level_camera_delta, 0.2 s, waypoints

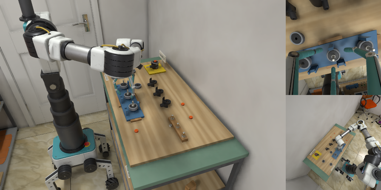R -109 707 1004, 0 100 0, -47 0 -88, 80, tips 0 -47 199, 40 23 199, -40 23 199. Base. Camera 782, -2 59 81, 100 3 0

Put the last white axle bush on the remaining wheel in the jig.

R500484500500500500501t500500500i500500500m500500500
